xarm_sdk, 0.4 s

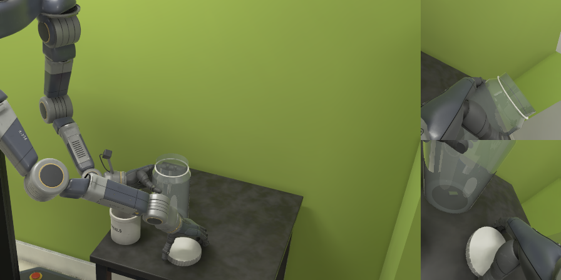R 576 18 758, 0 0 -100, 49 87 0, 96, tips 16 -19 120, 21 112 120, 4 113 121, -13 112 119, -28 106 101. L 473 153 884, 99 -17 1, -17 -99 -1, 96, tips 16 11 122, 22 -112 120, 5 -112 121, -11 -113 118, -27 -108 99. Camera 1005 -1248 1934, -24 82 -51, 94 32 7
right.set_servo_cartesian([575.9, 17.9, 758.2, 180.0, 0.1, 150.3])
right.set_gripper_position(850)
right.move_thumb(15.5, -18.6, 119.7)
right.move_index(21.3, 112.3, 120.3)
right.move_middle(3.9, 113.5, 121.2)
right.move_ring(-12.5, 112.0, 118.9)
right.move_little(-28.2, 106.1, 100.7)
left.set_servo_cartesian([472.8, 152.6, 883.8, -47.0, -89.5, -142.9])
left.set_gripper_position(850)
left.move_thumb(16.3, 11.3, 122.3)
left.move_index(22.0, -112.3, 119.7)
left.move_middle(5.0, -112.1, 121.3)
left.move_ring(-11.1, -112.7, 118.2)
left.move_little(-27.5, -108.4, 99.4)

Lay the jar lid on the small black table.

right.set_servo_cartesian([576.1, 18.7, 764.3, 180.0, 0.1, 150.3])
right.move_thumb(13.5, -22.5, 117.3)
right.move_index(21.4, 116.8, 118.1)
right.move_middle(3.9, 117.5, 118.8)
right.move_ring(-12.6, 117.7, 115.3)
right.move_little(-28.2, 113.9, 94.4)
left.set_servo_cartesian([472.6, 152.7, 889.1, -35.5, -89.8, -154.4])
left.set_gripper_position(835)
left.move_thumb(11.3, -4.0, 124.4)
left.move_index(20.0, -95.5, 124.1)
left.move_middle(5.0, -105.5, 122.4)
left.move_ring(-10.2, -109.4, 119.3)
left.move_little(-27.4, -107.3, 100.3)
